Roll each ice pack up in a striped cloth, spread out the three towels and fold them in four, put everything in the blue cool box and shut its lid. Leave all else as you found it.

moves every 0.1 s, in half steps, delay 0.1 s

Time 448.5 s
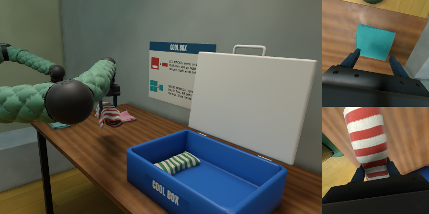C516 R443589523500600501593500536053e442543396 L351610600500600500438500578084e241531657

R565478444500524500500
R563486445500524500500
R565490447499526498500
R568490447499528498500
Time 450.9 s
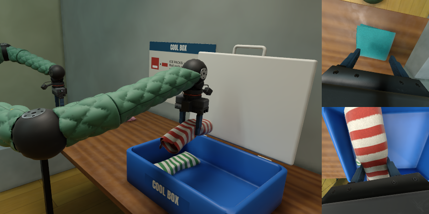C516 R531584452500600500579500439053e433557376 L351610600500600500438500578084e240531657

R548506442500516500500
R545504442499516498500
R541508446499514498500
R531504457499510498500
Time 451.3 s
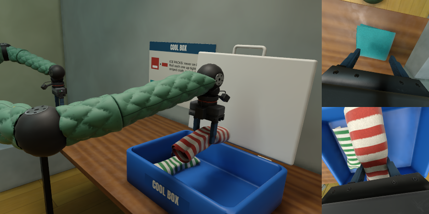C516 R542587440499600500572501430053e434555378 L351610600500600500438500578084e240531657

R523502469499508498500
R510496484
hold
hold
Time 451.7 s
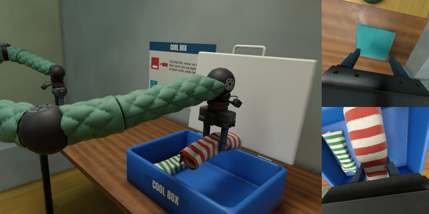C516 R548589433500600500567500426053e434555379 L351610600500600500438500578084e240531657

hold
R497496500
R497500500 L499500498500500500497
R500510497 L499506498
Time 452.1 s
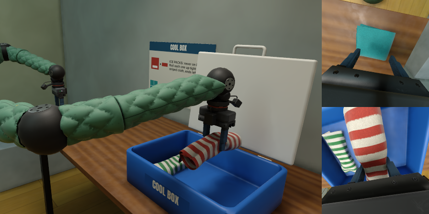C516 R548589432500600500567500426053e434555379 L351610600500600500438500578084e240531657

R500522494 L500512497500500500494
R502536490 L500520494
R502546490502502499500 L501526492500500500494
R502548493 L502528490
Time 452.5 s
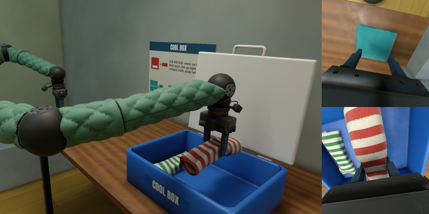C516 R549594431500600500567500426053e434556379 L352613600499600500438500578075e242533657

R502544496 L503528492500500497495
R499538498 L502530493
R494534500 L500530494500500500494e524514500
R494532502 L502528493
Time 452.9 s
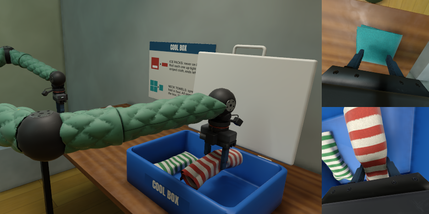C516 R550605430500600500567500426053e434558378 L353619598500600500438500578064e244537658

R493532504 L502528490500498500494
R490530506 L502530490
R487526509 L502528493
R488520510 L502520496
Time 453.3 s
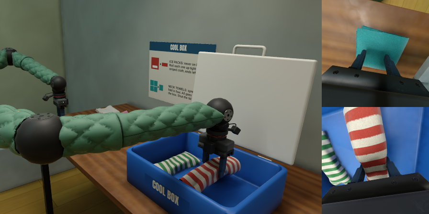C516 R549613431500600500567500425053e433560377 L354626596500600500437500578052e247539658

R486516512 L499512496
R483512514 L497504497
R480510517 L497500500500500500497
R479508518 L497498500
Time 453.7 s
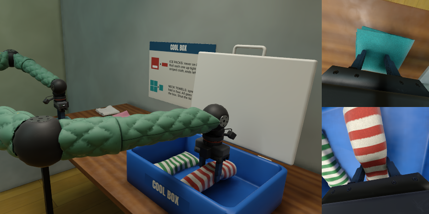C516 R547618434500600500567500426053e433561376 L354630595500600500437500578052e249541658

R480508520501500502500
R480506520
R480506520
R479506518
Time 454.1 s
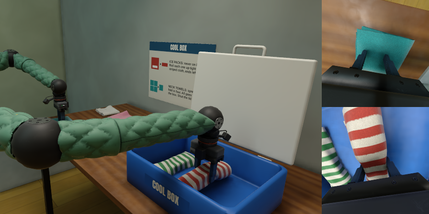C516 R543621438500600501567501425053e432562375 L354630595500600500437500578049e249542658

R479506518
R479506518
R480504517
R480502517
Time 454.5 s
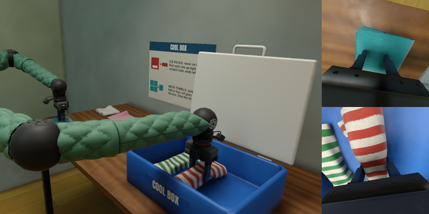C516 R539624442500600500567501425053e432563374 L354630595500600500437500578049e249542658

R482502519
R483502517
R483502514
R485502513
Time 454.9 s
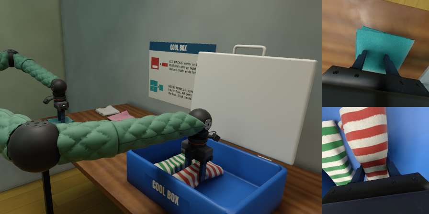C516 R536626446500600501567501426053e431563373 L354630595500600500437500578049e249542658

R485502513
R488500510
R491498505
R494496502
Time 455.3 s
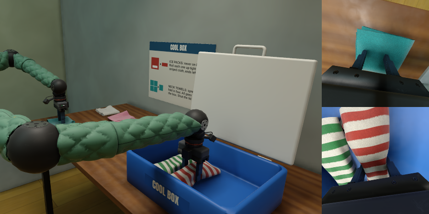C516 R534627448500600501567501426053e431563373 L354630595500600500437500578049e249542658

hold
hold
R496498501499498498500
R496500501
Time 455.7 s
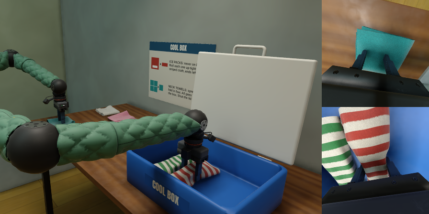C516 R533627449500600501567501426053e431563373 L354630595500600500437500578049e249542658

R494500500
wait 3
R497494500500500500500
hold
R497496500
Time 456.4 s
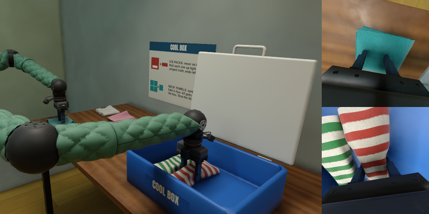C516 R533628449501600501567500426053e431564373 L354630595500600500437500578049e249542658

hold
R497494500
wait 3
R497498500
R497500500498500501500
R496500498
R497502500498500501519
R497504500
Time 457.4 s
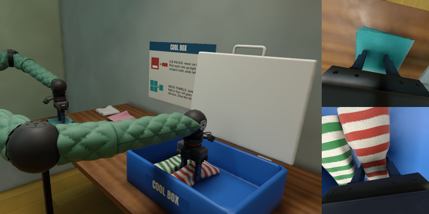C516 R533628449500600500567500426053e431563373 L354630595500600500437500578049e249541658

hold
hold
hold
hold
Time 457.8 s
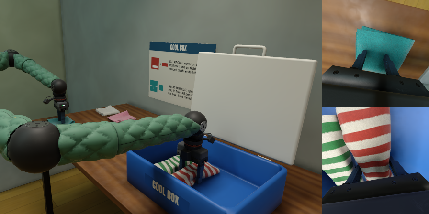C516 R533629449500600500567500426072e431563373 L354630595500600500437500578049e249542658

hold
hold
L497502500
L497506500
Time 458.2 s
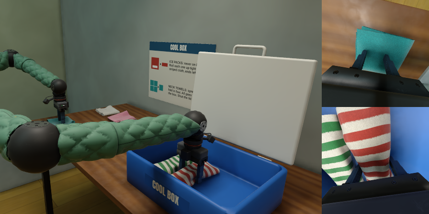C516 R533629449500600500567500426072e431563373 L354630595500600500437500578049e249542658

L497508500
L498506501500502497500
hold
L497500500
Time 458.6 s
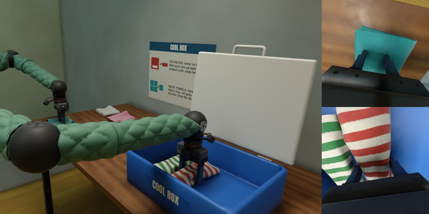C516 R533629449500600500567500426072e431563373 L354632595501600500438500578049e249543658

hold
hold
L497498500500498500500
L497498500500494500500
L494500500500488500500
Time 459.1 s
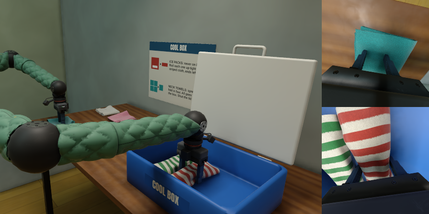C516 R533629449500600500567500426072e431563373 L354632595501600500437500578049e249543658

L493500501500478500500
L491500502500472500500
L491500502500470500500
L490500501500470500500
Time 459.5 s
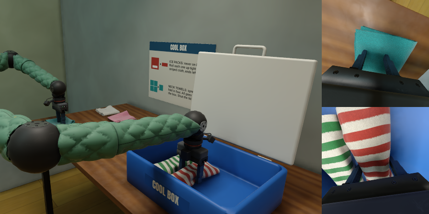C516 R533629449500600500567500426072e431563373 L353632596500600500425500566049e248543659

L490500501500470500500
L490500501500470500500
L490500501500470500500
L489500499500470500500
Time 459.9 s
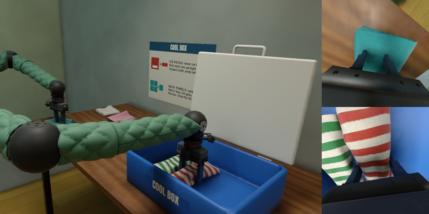C516 R533629449500600500567500426072e431563373 L352632596500600500413500549049e247544659

L489500499500470500500
L489500499501470502500
L489502499501468502500
L489500499500470500500
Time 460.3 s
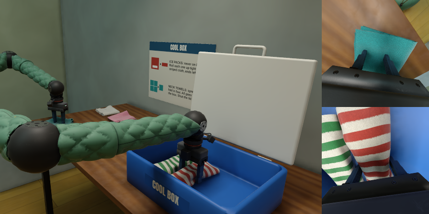C516 R533629449500600500567500426072e431563373 L350632596500600500404500528049e245544659

L489500499500470500500
L487502500500470500500
L486502499500470500500
L486500499500470500500
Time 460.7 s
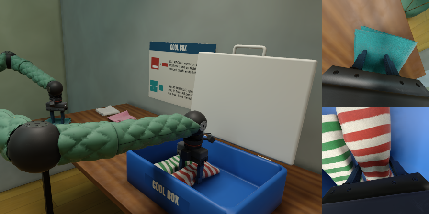C516 R533629449500600500567500426072e431563373 L348632596500600500400500506049e244545659

L487500498500470500500
L487502498500470500500
L487502498498468501500
L487502498498468501500
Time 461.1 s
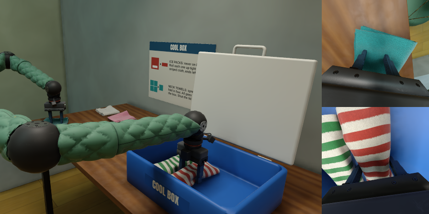C516 R533629449500600500567500426072e431563373 L346632596500600500401500484049e242545660

L486502499500470500500
L485500497500470500500
L485500497500470500500
L483502496500468500500
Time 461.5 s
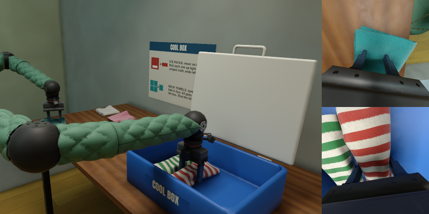C516 R533629449500600500567500426072e431563373 L344632595500600500407500462049e240546660

L485502495500470500500
L483500493500470500500
L481500493500474500500
L479502491500478500500
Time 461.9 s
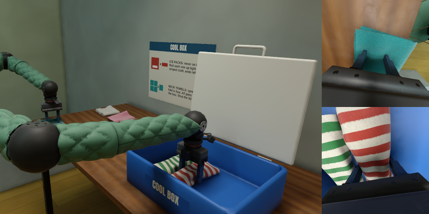C516 R533629449500600500567500426072e431563373 L341632594500600500418500443049e238546660

L477502488500484500500
L474500485498488501500
L477500486498492501500
L482502489500494500500
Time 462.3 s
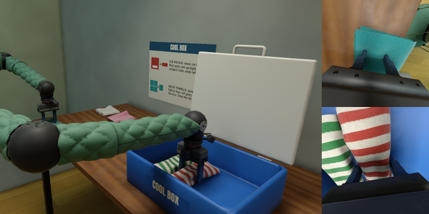C516 R533629449500600500567500426072e431563373 L337632592500600500425500434049e235547661

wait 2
L496500498
hold
R496494498 L496500498
R496490498 L496492498
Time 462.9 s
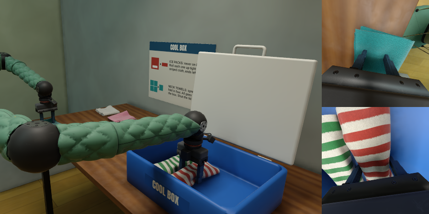C516 R533629449500600500567500426072e431563374 L335632591500600500426500432049e234547661

R497484500 L496482498498502501504
R497474500 L496470498
R497466500 L497462500500500500504
R497460500 L498458501500502500500
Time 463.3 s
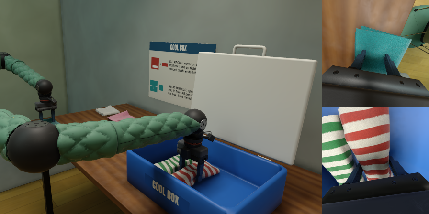C516 R533626449500600500567500426072e431563373 L335629591500600500426499433053e233546661

R497454500 L505460506500502500505
R497452500 L520460523500502500500e512478495
R496448501500498500500 L534460539500502500505
R491438505502496499500 L547464554500504500500
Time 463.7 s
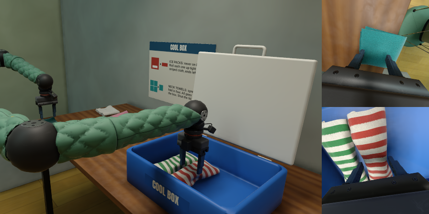C516 R533618449500600500567500426072e431563373 L337621593500600500425500434061e233541660

R485426507500492500500 L556468565500504500504
R479422510500492500500 L559476568e534496497
R476424515500492500503 L559484568502502499500e537500497
R472436516500490500500 L559492565e540504497
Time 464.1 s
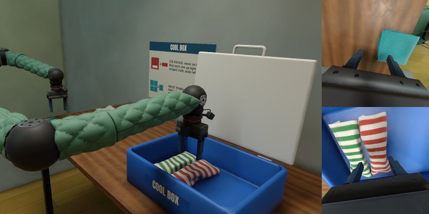C516 R531604450500600500571500429072e431562373 L349615606499600499424499435070e236539659

R469454519500488500500 L557496562502500499504e544508496
R462472523500486500500 L558498564e547510496
R454484526500482500500 L559500565e547512496
R445490532500480500500 L559502565e551516495
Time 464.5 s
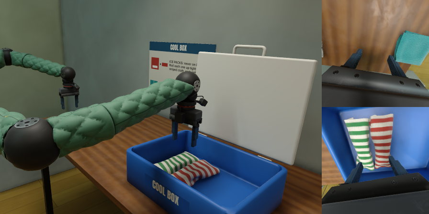C516 R524595454500600500576500435075e430561372 L362614620499600500423499436074e243540659

R436492537500480500500 L558502567500500500504e557516493
R426492543500480500500 L560504567e559516491
R419492547500480500503 L562506568e560518490
R413492552500478503500 L563508570e562520489
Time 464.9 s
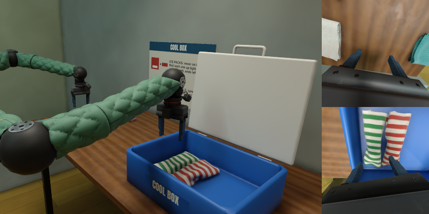C516 R512593462501600500585499447075e428563369 L375615634499600499423498436078e252542658

R408492556500478503500 L566510573502500499503e572520485
R407494557501480502500 L566514573
R402496558501480502500 L570518574
R402496558500480500500 L570520574
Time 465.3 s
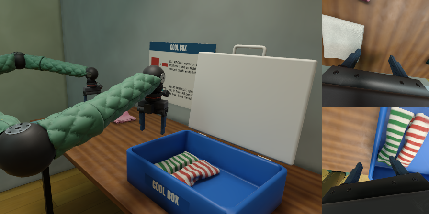C516 R493593474501600500592499461078e427563368 L389618649499600499423498436081e264545655

R402494561500480500500 L568526576502500499503e589534471
R405494561501480502500 L555522563
R406496560501480502503 L539516545
R409496557501480502500 L520508523
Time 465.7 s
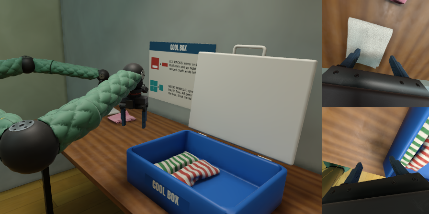C516 R473592487501600500597499475078e429562370 L404623665499600499423498436084e279551651

R411494556500480500500
R417496554500480500500e523476538
R418498555502480499500e524474540 L497498500502500499500
R419498557502480499500e526474546
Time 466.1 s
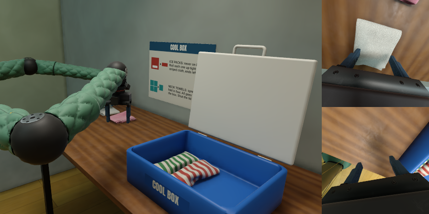C516 R455592498501600500599499490078e432559376 L406624667499600499423499436084e282552649

R421502555502482499500e526472549
R419502557502482499500
R419502557503482497500
R418502558503480497500
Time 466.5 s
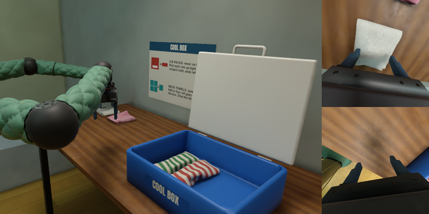C516 R439593510503600501600497504081e437553384 L407625668499600500423499436084e282552649

R418502558503480497500
R419504557502482499500e529468576
R425504551502484499500e524466574
R454500532502488499500
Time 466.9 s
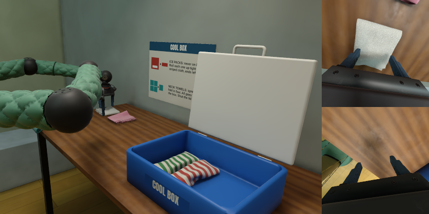C516 R422595522505600503598495518081e443547397 L407625668499600500423499436084e282552649

R479498510
hold
hold
hold
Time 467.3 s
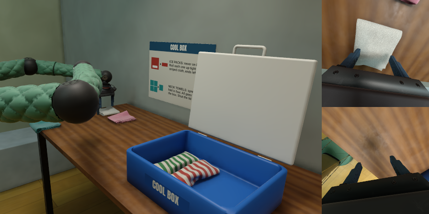C516 R417595526505600503597494523081e444544402 L407625667499600500423499436084e282552649

hold
R497498503 L496498501
hold
R498496501
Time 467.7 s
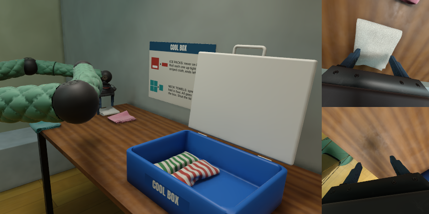C516 R417595527505600504597494523081e444544402 L407625668499600500423499436084e282552649

L497496500
hold
hold
R465502520500492497503 L497494500
R433504542500486497500 L497490503500500497500
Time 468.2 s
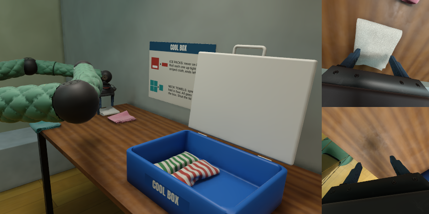C516 R417595527505600504597494523081e444544402 L407625668499600500423499436084e282552649

R418506555500482497500e523470591
R420506554500480497500e519468595
R423506551502480496500e516470592
R424506550503482497500e512474596
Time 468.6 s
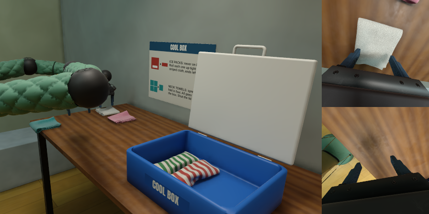C516 R400597538507600504593492536084e448538419 L406624668500600500423500436084e281552650

R426506549503482497500e509476596 L497494497
R427504550503484495500
R425506551505486493500
R424508553506488489500 L497498500
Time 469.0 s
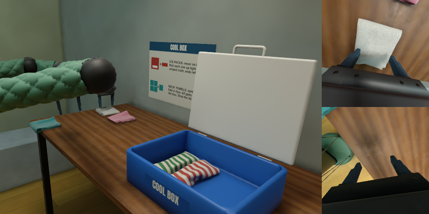C516 R385599549510599507587488547084e450531438 L407623668500600500423500436084e281552650

R425508551508488488500e492478613
R425508551508490488500e488474611
R427508550508490488500e482482614
R428508549506490489500e479486611
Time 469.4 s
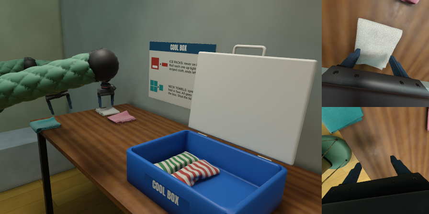C516 R370601560518597514582478553084e448525462 L406624668500600500423500436084e281552650

R431510546506488489500e475488606
R431512546508488488500e470492608
R433512542508490488500e469494601
R438512538508490488500e466496595
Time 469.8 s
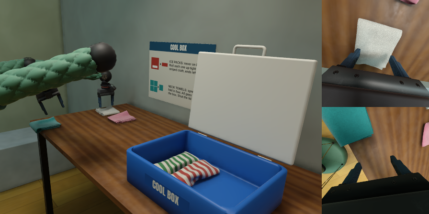C516 R356604570525595520575468558084e441521485 L407624668500600500423500436084e281552650

R441512533508490488500e467498587
R446512526508490488500e466504580
R447512522511494488500e462500575
R448512516512498487500
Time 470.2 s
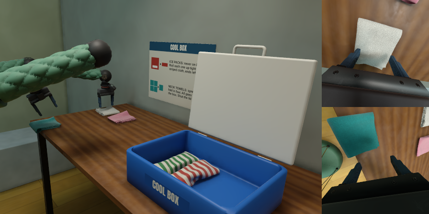C516 R344607577531591527568459561084e433518505 L406624668500600500423500436084e281552650

R444512509512500487500
R441514506512500487500
R443516502512500487500
R446516499512500487500
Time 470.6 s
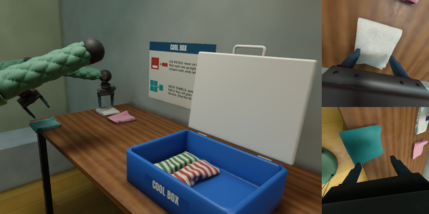C516 R333611579540585535563447557084e422517522 L406624668500600500423500436084e281552650

R451518495512500487500
R456518495512500487500
R468518496512498487500
R478520496512498487500e457506545
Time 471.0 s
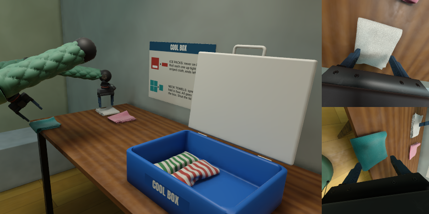C516 R323615579548577542557436551084e409517538 L406624668500600500423500436084e281552650

R490520495511500491500
R497520497508500493500
R500524497506500495500
R500526497503500495500
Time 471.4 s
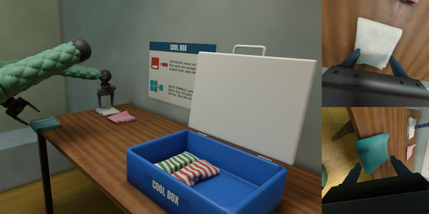C516 R321620579553570548552429547084e400518546 L406624668501600500423500436084e281552650

R500526497503500495500
R500526497505500496500
R500528497505500496500
R500528497505500496500
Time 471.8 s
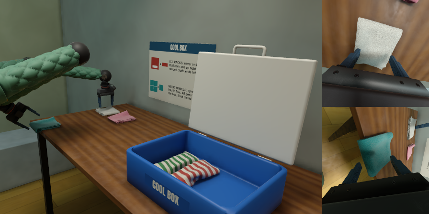C516 R321626579555567550550426545084e397523551 L406624668501600500423500436084e281552650

R500522497505500496500
R499514498503500497500
R499508498
R500502497e500500497
